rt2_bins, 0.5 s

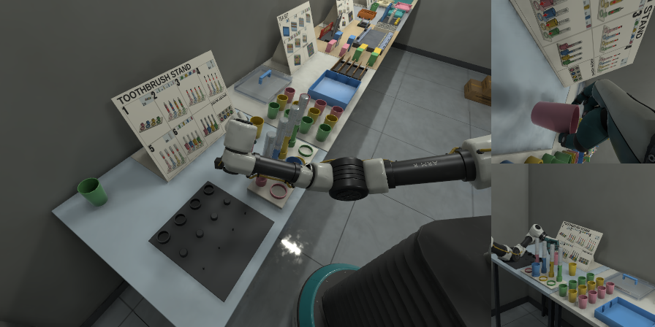R 521 -534 113, -58 -39 -71, 56 -83 0, 33, tips 15 12 125, 15 75 125, 6 44 66, -10 40 58, -21 40 53. Base. Camera 636 36 643, -14 -64 -76, -99 12 8

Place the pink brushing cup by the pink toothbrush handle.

0 128 129 221 127 128 156 207 128 128 128 128 128 128 128 129 126 127 129 127 128 128 127 128 128 128
